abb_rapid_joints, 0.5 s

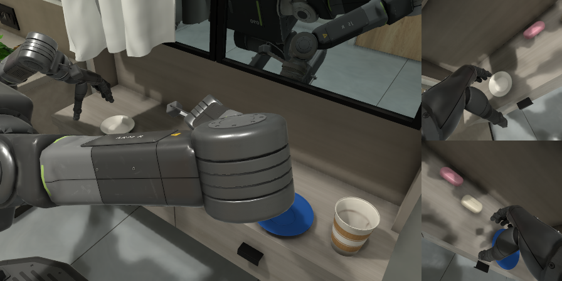R joints -4 114 16 129 56 -44 71, 532 -321 118, 0 0 -100, 100 0 0, 79, tips 15 2 125, 21 95 126, 4 97 125, -12 97 122, -27 93 108. L joints 81 32 -54 137 36 -116 72, 492 106 136, 0 0 -100, -100 0 0, 96, tips 15 12 123, 21 -106 124, 4 -106 125, -13 -107 122, -28 -104 102. Torso joints 28. Camera -17 -652 688, 65 45 -61, 59 -81 2
T_ROB_R: MoveAbsJ [-4.0,113.8,15.7,128.8,56.3,-44.2,71.3], vmax, fine, tool0;
T_ROB_R: g_MoveTo 79.1;
T_ROB_R: Set_thumb [15.2,1.6,125.2];
T_ROB_R: Set_index [21.0,94.8,126.1];
T_ROB_R: Set_middle [4.0,96.6,125.3];
T_ROB_R: Set_ring [-12.4,96.6,121.6];
T_ROB_R: Set_little [-27.4,93.2,107.7];
T_ROB_L: MoveAbsJ [81.4,32.1,-54.3,137.4,36.4,-115.6,72.0], vmax, fine, tool0;
T_ROB_L: g_MoveTo 96.0;
T_ROB_L: Set_thumb [15.1,12.0,123.1];
T_ROB_L: Set_index [21.1,-105.7,124.2];
T_ROB_L: Set_middle [4.0,-106.2,125.3];
T_ROB_L: Set_ring [-12.5,-106.9,121.6];
T_ROB_L: Set_little [-28.1,-104.4,102.2];
Set_torso [28.4];

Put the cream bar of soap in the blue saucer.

T_ROB_R: MoveAbsJ [-29.9,132.6,32.4,115.0,49.6,-39.8,88.9], vmax, fine, tool0;
T_ROB_R: g_MoveTo 81.6;
T_ROB_R: Set_thumb [15.1,-1.7,124.5];
T_ROB_R: Set_index [21.0,95.7,125.6];
T_ROB_R: Set_middle [4.0,95.3,125.3];
T_ROB_R: Set_ring [-12.5,96.2,121.7];
T_ROB_R: Set_little [-28.2,96.3,106.0];
T_ROB_L: MoveAbsJ [81.3,32.1,-54.3,137.5,36.4,-115.7,72.1], vmax, fine, tool0;
